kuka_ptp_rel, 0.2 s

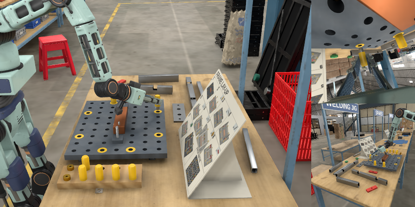R joints 20 60 -1 104 105 58 18, 633 9 917, 62 62 -47, -71 71 0, 23. Torso joints 451. Base. Camera 634 -1331 1523, 0 91 -42, 100 -1 -2

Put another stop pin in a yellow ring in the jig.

PTP_REL {A1 0.08, A2 0.58, A3 0.04, A4 -0.27, A5 0.14, A6 0.07, A7 -0.36}
GRIP(12.2)
